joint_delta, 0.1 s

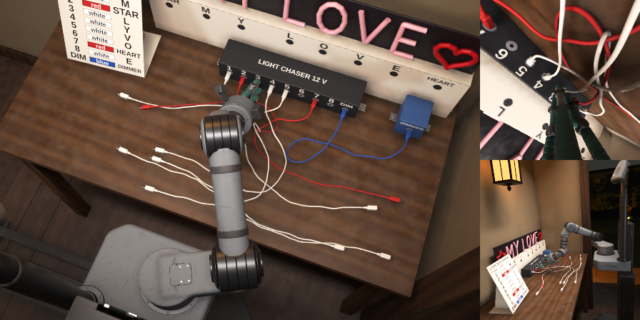R joints 63 -90 57 111 46 -56 98, 689 19 54, 86 0 -52, -52 0 -86, 16. Torso joints 740. Base. Camera -74 -238 1522, 34 14 -93, 35 -94 -1

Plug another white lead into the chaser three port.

R491516511478496503494493 B500500500
